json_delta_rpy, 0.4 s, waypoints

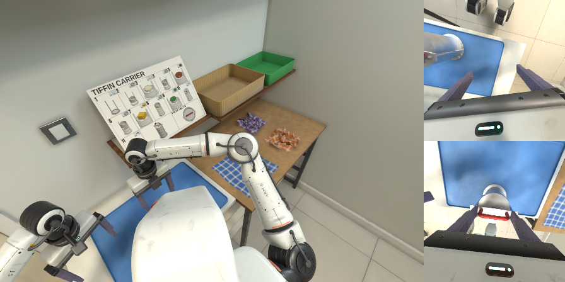R 472 -64 246, -6 0 -100, 10 -99 0, 96. L 441 181 238, 0 -1 -100, -47 88 0, 128. Base. Camera 38 -4 900, 59 -43 -69, -62 -78 -5

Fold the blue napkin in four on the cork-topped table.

{"right": {"position": {"x": -1.5, "y": 0.4, "z": 47.0}}, "left": {"position": {"x": -0.6, "y": 0.7, "z": 1.0}, "rotation": {"roll": 0.0, "pitch": 0.0, "yaw": 1.5}}}
